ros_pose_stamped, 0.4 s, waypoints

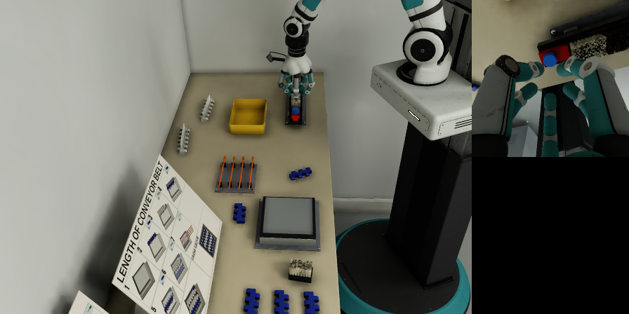R 334 -300 154, 0 0 -100, -99 11 0, 37, tips 0 -27 147, 25 -8 146, 15 21 147, -16 21 147, -25 -8 147. Base. Camera 942 1064 1056, -20 -75 -62, -95 31 -6
pose: {position: {x: 0.3342, y: -0.3003, z: 0.1537}, orientation: {x: 0.668, y: -0.744, z: -0.001, w: 0.001}}
gripper: {position: 0.0368}
thumb: {thumb_x: 0.0000, thumb_y: -0.0267, thumb_z: 0.1468}
index: {index_x: 0.0254, index_y: -0.0081, index_z: 0.1464}
middle: {middle_x: 0.0155, middle_y: 0.0212, middle_z: 0.1467}
ring: {ring_x: -0.0156, ring_y: 0.0212, ring_z: 0.1467}
little: {little_x: -0.0252, little_y: -0.0082, little_z: 0.1466}
base: {forward: 0.0000, left: 0.0000, turn_left: 0.000}

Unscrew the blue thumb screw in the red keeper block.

pose: {position: {x: 0.3348, y: -0.3000, z: 0.0994}, orientation: {x: 0.668, y: -0.744, z: -0.001, w: 0.001}}
gripper: {position: 0.0366}
thumb: {thumb_x: 0.0000, thumb_y: -0.0266, thumb_z: 0.1473}
index: {index_x: 0.0257, index_y: -0.0083, index_z: 0.1467}
middle: {middle_x: 0.0152, middle_y: 0.0211, middle_z: 0.1470}
ring: {ring_x: -0.0154, ring_y: 0.0211, ring_z: 0.1470}
little: {little_x: -0.0255, little_y: -0.0084, little_z: 0.1469}
base: {forward: -0.0001, left: 0.0001, turn_left: 0.000}
